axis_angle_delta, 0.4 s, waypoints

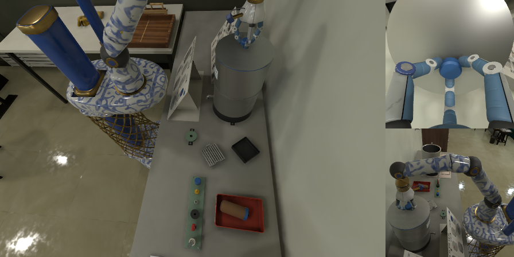R 595 74 1148, 0 0 -100, 0 100 0, 30, tips 0 -23 145, 21 12 145, -19 11 145. Camera 478 -576 1593, -11 48 -87, 99 10 -7

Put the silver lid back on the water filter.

position: -0.1 0.0 0.2; rotation: 0.72 0.08 -0.69 0.3; gripper: 3.2; thumb: 0.0 -0.2 0.0; index: 0.1 0.1 0.0; middle: -0.1 0.1 0.0
